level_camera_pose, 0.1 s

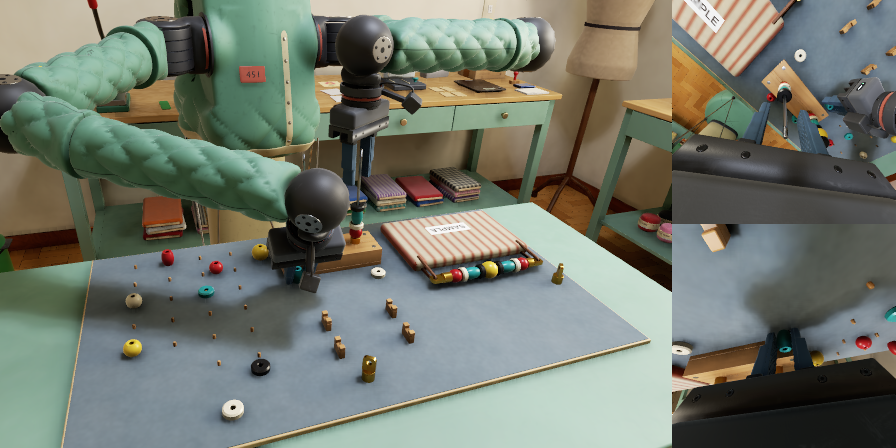R -46 471 683, -15 89 44, -95 -1 -32, 20. L 49 321 778, 1 100 -1, -58 0 -81, 39. Camera 500, 2 48 88, 100 -4 0
R488618421485589544405499468020 L512580444501600499442500419039

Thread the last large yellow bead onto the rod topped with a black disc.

R489611420486589544404500470017 L505580448505600496441500419047
